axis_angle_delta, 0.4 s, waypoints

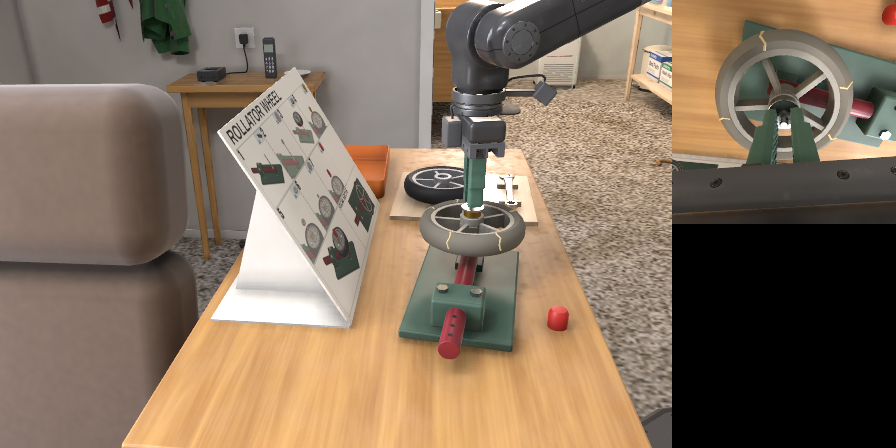R 649 0 128, 0 0 -100, 9 100 0, 12. Camera 952 790 457, -12 -91 -41, -99 15 -4

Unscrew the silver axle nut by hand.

position: 0.0 0.0 0.0; rotation: 0.92 0.32 -0.24 0.2; gripper: 2.7
